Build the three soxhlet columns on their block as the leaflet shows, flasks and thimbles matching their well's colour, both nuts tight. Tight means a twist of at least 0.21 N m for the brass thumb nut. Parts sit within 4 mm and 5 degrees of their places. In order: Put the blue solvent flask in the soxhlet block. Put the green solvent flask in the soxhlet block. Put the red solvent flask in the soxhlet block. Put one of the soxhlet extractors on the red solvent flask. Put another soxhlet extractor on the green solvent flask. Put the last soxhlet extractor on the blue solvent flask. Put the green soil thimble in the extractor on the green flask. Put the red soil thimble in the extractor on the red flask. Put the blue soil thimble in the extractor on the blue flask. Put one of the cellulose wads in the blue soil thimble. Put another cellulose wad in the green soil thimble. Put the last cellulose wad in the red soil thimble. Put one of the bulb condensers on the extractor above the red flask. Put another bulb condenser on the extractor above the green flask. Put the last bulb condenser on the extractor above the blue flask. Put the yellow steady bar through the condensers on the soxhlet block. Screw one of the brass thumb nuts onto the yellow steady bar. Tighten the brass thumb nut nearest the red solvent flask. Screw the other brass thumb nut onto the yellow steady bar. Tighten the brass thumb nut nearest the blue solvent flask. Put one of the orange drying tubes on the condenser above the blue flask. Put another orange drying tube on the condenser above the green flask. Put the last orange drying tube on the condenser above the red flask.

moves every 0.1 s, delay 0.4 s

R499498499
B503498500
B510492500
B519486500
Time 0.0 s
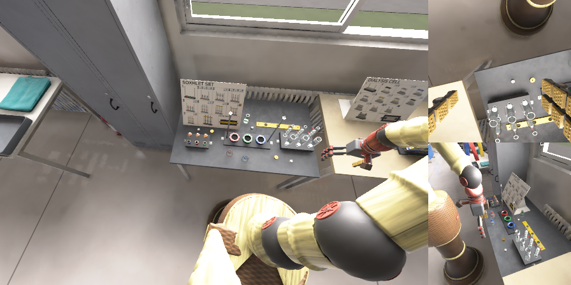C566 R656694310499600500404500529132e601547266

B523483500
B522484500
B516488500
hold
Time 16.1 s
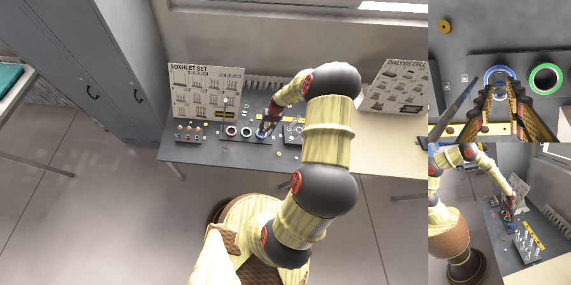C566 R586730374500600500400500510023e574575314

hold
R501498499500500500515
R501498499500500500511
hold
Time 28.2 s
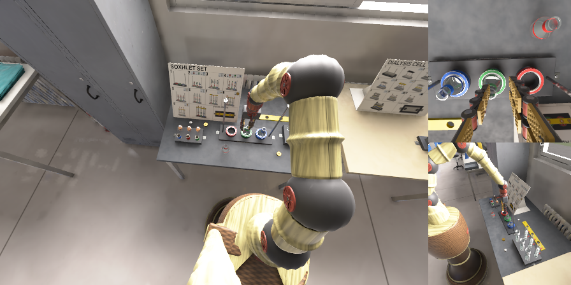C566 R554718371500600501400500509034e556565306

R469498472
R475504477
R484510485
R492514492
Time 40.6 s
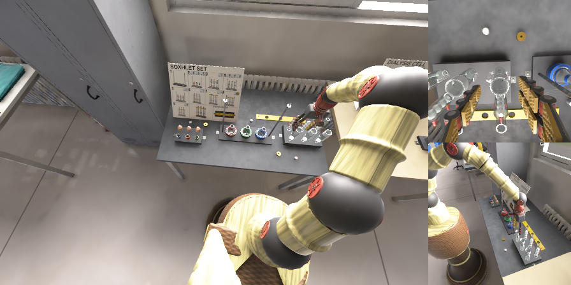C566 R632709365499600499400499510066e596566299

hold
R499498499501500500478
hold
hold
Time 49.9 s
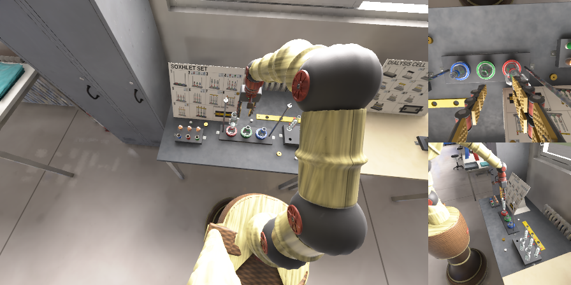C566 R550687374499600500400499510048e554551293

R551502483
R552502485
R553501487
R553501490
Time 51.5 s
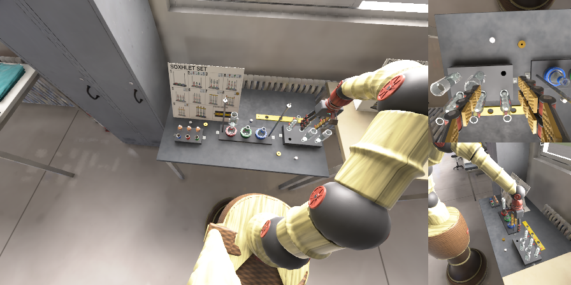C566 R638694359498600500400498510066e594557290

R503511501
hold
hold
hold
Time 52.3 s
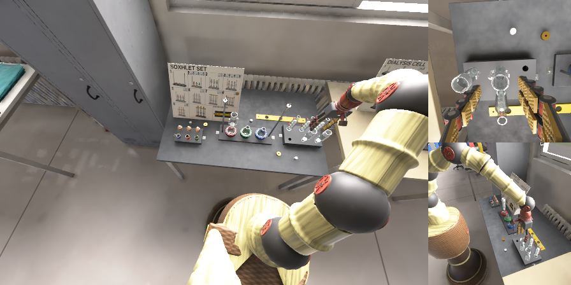C566 R653702363499600500401499511066e605567296

hold
hold
R499507499500500499486
R499516499
R498522499
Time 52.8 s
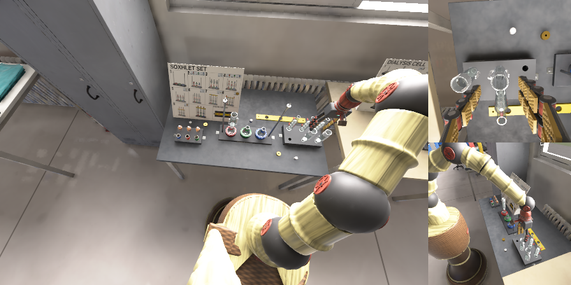C566 R653703363499600500401499511066e605567296

R499520500
R499517499
R499511499
R499505499
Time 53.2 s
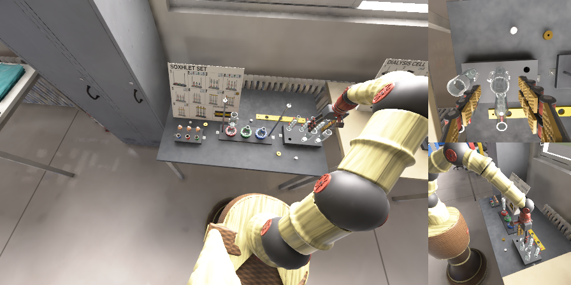C566 R653708363500600499401500511066e605569297

hold
R499498499
R499498499500499500478
hold
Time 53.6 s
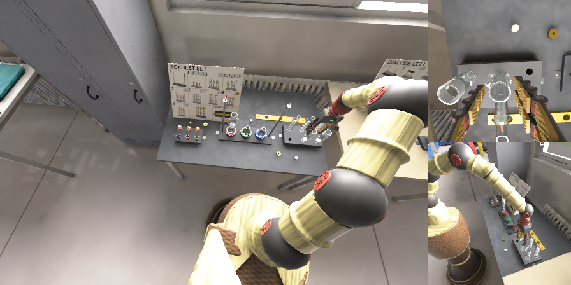C566 R652715363500600499401500511052e607574299

R499498499500500500500
hold
hold
hold
hold
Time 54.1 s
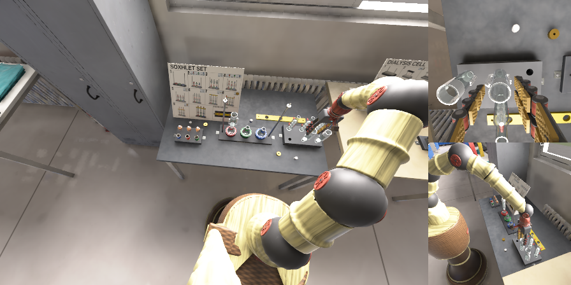C566 R653715363500600500400500510052e607574300

hold
hold
hold
R499486500
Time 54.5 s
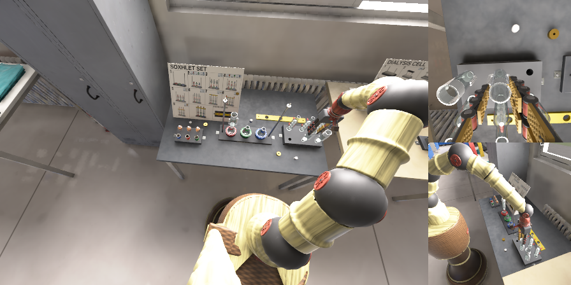C566 R653715363500600500401500510034e607574300

R498473499
R492463497
R482462493
R469469491
R457479489
R450485489
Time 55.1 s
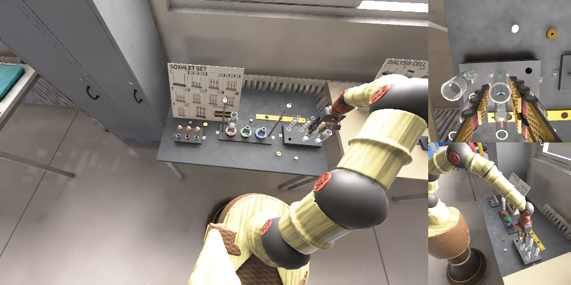C566 R652710363500600500400500510034e605571298

R449486491
R448486493
R448486496
R448487499
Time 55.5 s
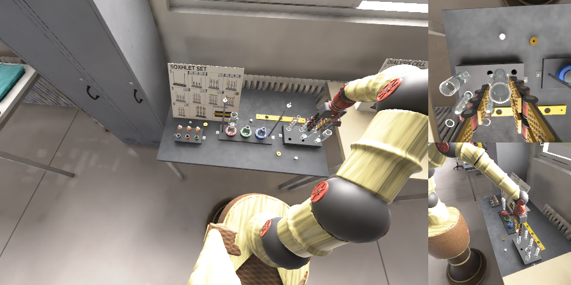C566 R640698359501600500401501510034e596560292

R449487503
R449488507
R449489510
R450490513
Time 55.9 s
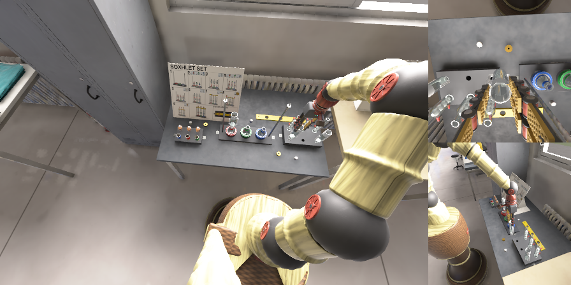C566 R619692357501600500401501510034e584552286

R451489516
R452489519
R454489522
R456490524
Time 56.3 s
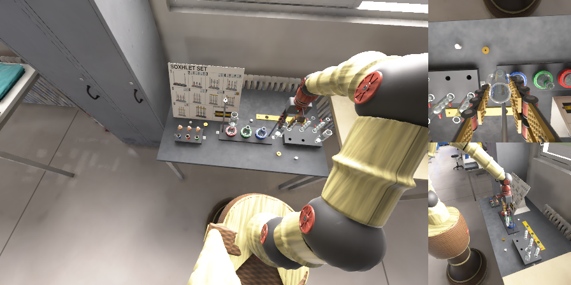C566 R597688359501600499401501510034e574548285

R459492525
R467501521
R477511516
R488517509
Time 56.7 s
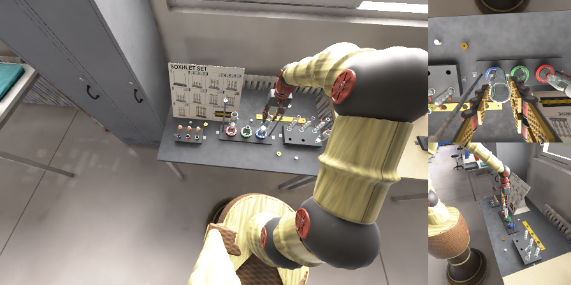C566 R577684367501600499401501510034e565547287

R496516503
R500509499
hold
hold
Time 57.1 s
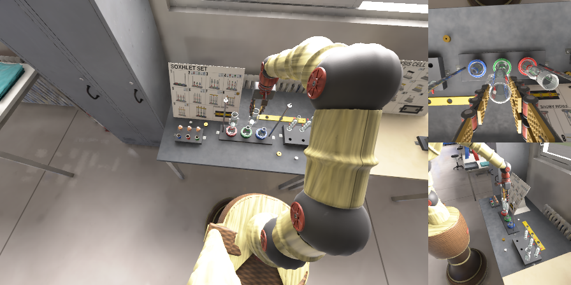C566 R562685376501600499400501510034e560551293

hold
hold
hold
R502498499
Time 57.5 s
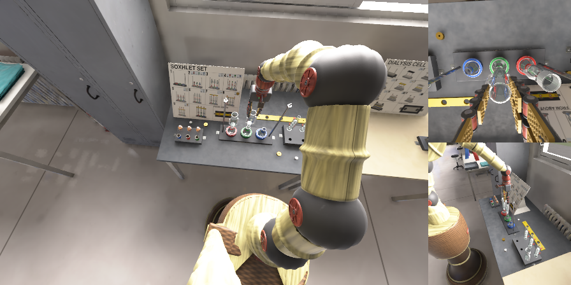C566 R561690377500600499400500510034e559553296

R503498498
hold
hold
hold
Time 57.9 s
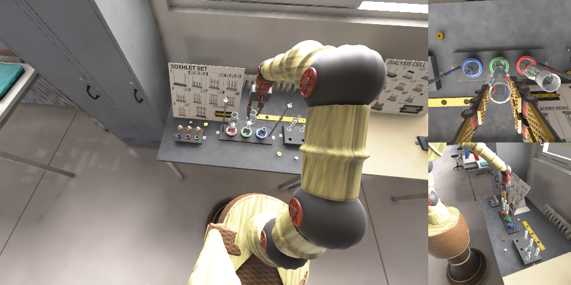C566 R561690377500600499400500510034e559553296

hold
R500499499
R500501498
R501503498
R501503498
R501503499
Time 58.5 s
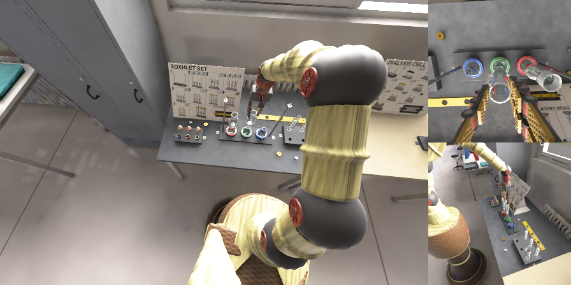C566 R561690377500600499400500510034e560553296

R501503499
R501504499
R500504499
R500504499
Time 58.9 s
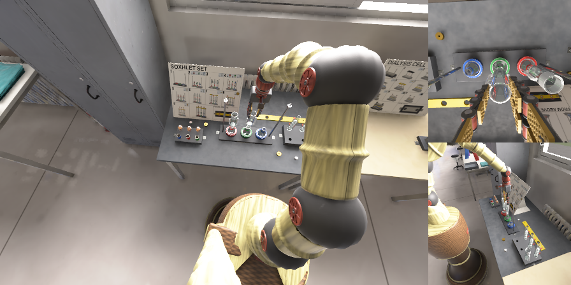C566 R561691377500600499400500510034e560554297

R501504498
R501504498
R501504498
R500503499
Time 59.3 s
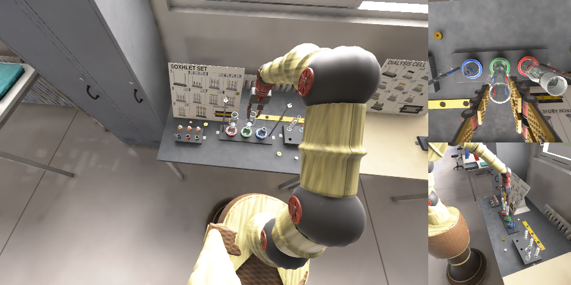C566 R561694377500600499401500510034e560555298

R500503499
R501503499
R501498498
hold
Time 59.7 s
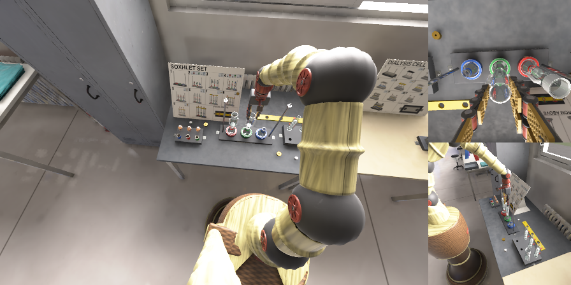C566 R561696377500600499401500510034e560556299

hold
hold
hold
hold
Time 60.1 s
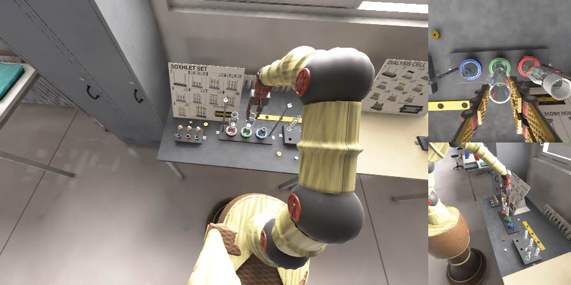C566 R561697378500600499401500510034e560557300

R501498499501500500515
R501498499501500500512
hold
hold
hold
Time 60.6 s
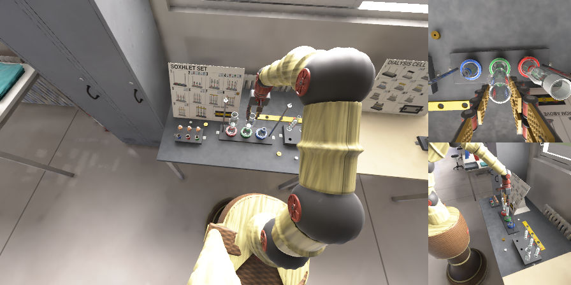C566 R561697377500600499400500510034e560557299

hold
hold
hold
R501486497
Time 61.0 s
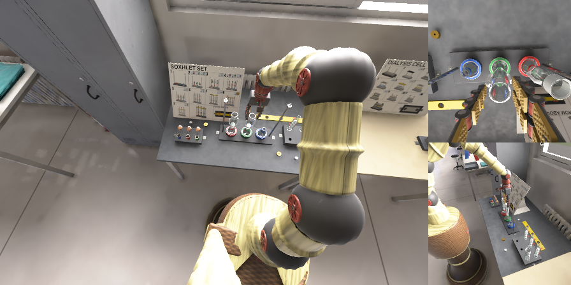C566 R561697377500600500400500510046e560556299

R504475495
R512473487
R521480478499500501520
R531489471
R539496469500500500500
R544501470
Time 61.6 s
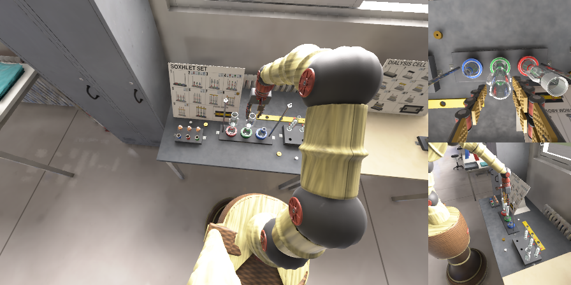C566 R562692376500600500400500510046e560554296

R546502474
R549502480
R551503485
R552504490
